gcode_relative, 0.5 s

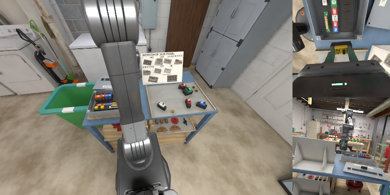R 477 -45 181, 0 -1 -100, 100 1 0, 39. Camera -91 -14 667, 66 -12 -74, -18 -98 0

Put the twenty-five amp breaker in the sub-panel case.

G91 G1 X27.6 Y135.1 Z-0.5 A0.1 B0.1 C-2.6 S29.5
